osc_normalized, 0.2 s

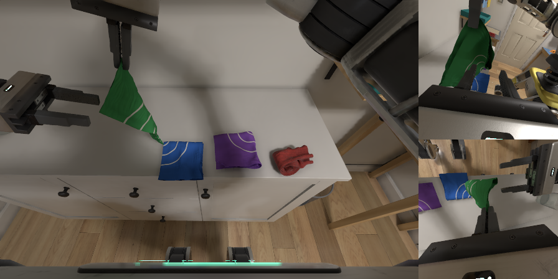R 417 162 1111, -10 31 -94, -16 93 33, 3. L 353 235 1049, 9 -95 -30, -99 -11 6, 51. Base. Head 0 54. Camera 112 0 1285, 58 0 -81, 0 -100 0

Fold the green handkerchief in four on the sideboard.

[0.000, 0.000, 0.000, 0.000, 0.000, 0.000, 0.95, 0.002, -0.071, -0.021, 0.001, -0.002, 0.009, 0.07, 0.000, 0.000, 0.000, 0.000, 0.000]
